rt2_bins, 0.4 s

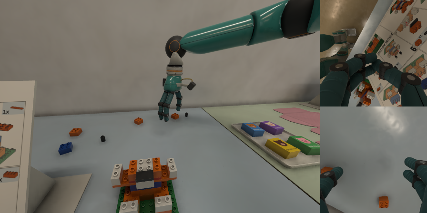R 462 -341 99, -2 5 -100, -27 96 5, 101, tips 0 -60 146, 12 58 147, -12 58 147. L 360 152 217, -1 0 -100, 100 -4 -1, 0, tips 0 5 144, 12 -3 146, -12 -3 146. Base. Head -38 23. Camera 181 -57 291, 72 -57 -39, -62 -78 0

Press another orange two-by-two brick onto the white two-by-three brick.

0 171 69 115 126 127 83 85 128 136 128 128 123 128 128 123 128 128 128 128 128 128 128 254 128 128 128 128 128 128 128 128 128 128 128 128 128 128
